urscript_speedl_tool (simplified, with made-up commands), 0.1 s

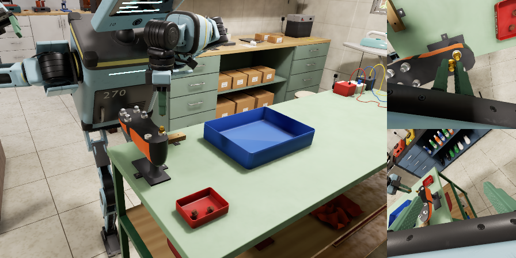R -558 172 851, 52 51 -68, -85 40 -34, 110. L -77 328 768, 0 100 0, 6 0 -100, 13. Base. Camera 1354, 2 45 89, 100 -4 0

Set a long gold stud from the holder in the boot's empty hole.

right: speedl(in_tool([0.000, 0.000, 0.000, 0.00, 0.00, 0.00]), a=5)
right: rq_move(0)
left: speedl(in_tool([-0.101, 0.088, 0.048, 0.00, 0.00, 0.00]), a=5)
left: rq_move(255)
set_base([0.000, 0.000, 0.00])
